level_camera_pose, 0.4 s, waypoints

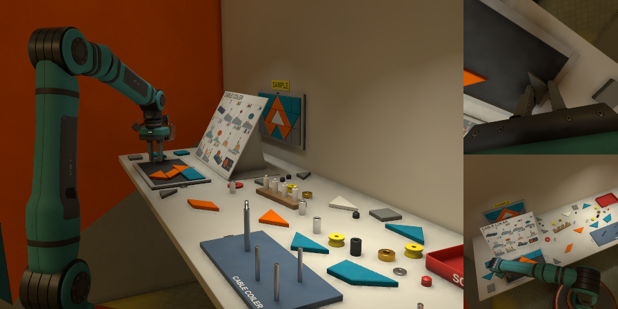R -306 362 1612, 0 100 0, -91 0 41, 29. Camera 389, -1 22 98, 100 3 0
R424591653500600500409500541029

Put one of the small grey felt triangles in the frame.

R424591653499600500409499542041
